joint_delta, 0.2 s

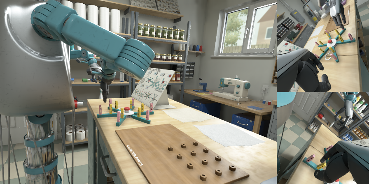R joints 55 56 -80 140 48 -58 21, 288 -107 115, -1 -2 -100, 44 90 -3, 14, tips 15 27 124, 15 70 127, 6 43 74. L joints 52 60 -61 126 71 -59 0, 377 164 154, 0 0 -100, -50 87 0, 6, tips 17 -31 107, 18 -62 108, 6 -44 74. Torso joints 432. Base. Camera -95 -855 316, 62 76 -19, 78 -62 5

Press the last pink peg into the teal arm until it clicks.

R512610525499580560444498t500500500i500497499m500500500 L500500500500500500500501t500500500i500500500m500500500 B500500500
